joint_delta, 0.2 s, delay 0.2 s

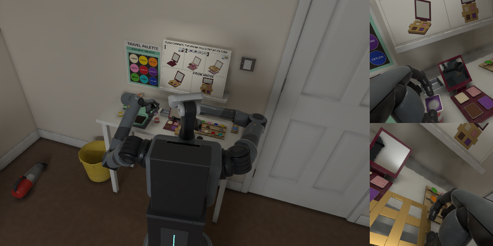R joints 80 40 -70 108 -133 100 -78, 512 -3 47, 9 -2 -100, 92 -39 9, 9, tips 16 28 107, 25 63 110, 6 44 67, -13 42 60. L joints 20 34 5 111 60 -80 13, 602 250 82, 4 -44 -90, -96 24 -16, 13, tips 17 -25 108, 26 -65 109, 6 -44 69, -13 -41 60. Torso joints 481. Base. Camera -677 -51 1021, 79 7 -61, 13 -99 6

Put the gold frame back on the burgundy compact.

R502496500494500499498491t504515494i499485491m500500498r500501499 L500500500500500500500496t500497499i500503499m500500500r500500500 B500500500
